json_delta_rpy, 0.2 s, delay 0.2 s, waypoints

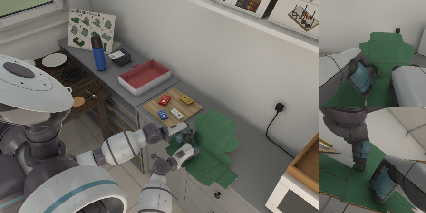R 670 4 814, 68 -8 -72, 72 -10 69, 0, tips 30 54 100, 26 60 154, 8 54 93. L 713 71 830, 40 -52 -75, -91 -26 -31, 0, tips 29 -54 100, 26 -59 153, 8 -54 93. Base. Camera 6 -515 1958, 46 56 -69, 76 -64 -1

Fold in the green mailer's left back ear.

{"right": {"position": {"x": -1.1, "y": -0.3, "z": -22.9}, "rotation": {"roll": -0.5, "pitch": 1.5, "yaw": 0.1}, "thumb": {"thumb_x": -0.9, "thumb_y": 0.5, "thumb_z": -0.2}, "index": {"index_x": 6.0, "index_y": -28.7, "index_z": -14.9}, "middle": {"middle_x": 0.0, "middle_y": -0.1, "middle_z": 0.0}}, "left": {"position": {"x": -3.4, "y": 15.2, "z": 4.4}, "rotation": {"roll": -0.2, "pitch": 3.1, "yaw": -2.4}, "thumb": {"thumb_x": 0.1, "thumb_y": -0.8, "thumb_z": -0.7}, "index": {"index_x": -1.0, "index_y": -2.0, "index_z": 1.0}, "middle": {"middle_x": 0.7, "middle_y": -0.2, "middle_z": 0.5}}, "base": {"forward": -0.1, "left": -0.1, "turn_left": 0.0}}
